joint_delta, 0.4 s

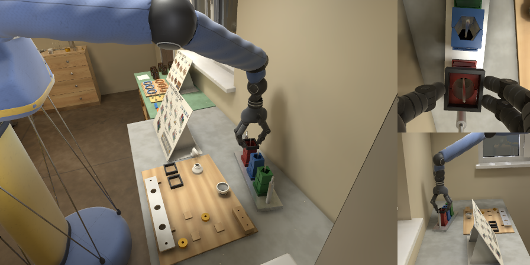R joints 88 28 -117 61 -65 10 -40, 947 -316 883, 0 -1 -100, -97 23 0, 53, tips 0 -38 176, 15 38 178, -15 37 178. Torso joints 853. Base. Camera 462 -1011 1471, 27 79 -54, 94 -34 -4

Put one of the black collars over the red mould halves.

R498499500497502500499485t500504499i500496499m500496499
